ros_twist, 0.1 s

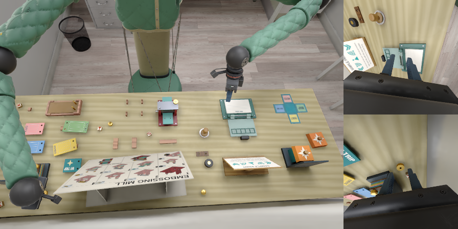R 967 -459 851, -3 -34 -94, 99 -11 0, 38. L 585 380 954, 30 8 -95, -91 32 -26, 32. Base. Camera 1026 57 1722, -42 5 -91, 5 100 4

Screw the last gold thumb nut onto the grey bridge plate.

right_twist: {linear: {x: -0.004, y: 0.002, z: -0.028}, angular: {x: 0.00, y: 0.00, z: 0.00}}
right_gripper: {position: 0.038}
left_twist: {linear: {x: 0.000, y: 0.000, z: 0.000}, angular: {x: 0.00, y: 0.00, z: 0.00}}
left_gripper: {position: 0.032}
cmd_vel: {linear: {x: 0.000, y: 0.000}, angular: {z: 0.00}}
